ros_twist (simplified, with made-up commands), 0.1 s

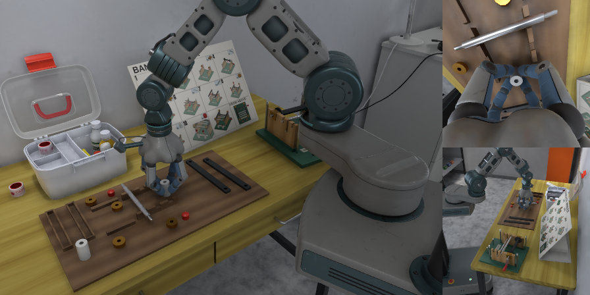R 554 51 39, 0 0 -100, 9 -100 0, 19, tips 0 -18 157, 18 0 157, 0 20 157, -20 0 156. Base. Camera 32 637 624, 44 -73 -52, -86 -52 0

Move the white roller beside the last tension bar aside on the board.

twist: {linear: {x: 0.000, y: 0.000, z: 0.000}, angular: {x: 0.00, y: 0.00, z: 0.00}}
gripper: {position: 0.023}
thumb: {thumb_x: 0.000, thumb_y: -0.027, thumb_z: 0.001}
index: {index_x: 0.023, index_y: 0.000, index_z: 0.004}
middle: {middle_x: 0.000, middle_y: 0.018, middle_z: 0.000}
ring: {ring_x: -0.023, ring_y: 0.000, ring_z: -0.003}
cmd_vel: {linear: {x: 0.000, y: 0.000}, angular: {z: 0.00}}
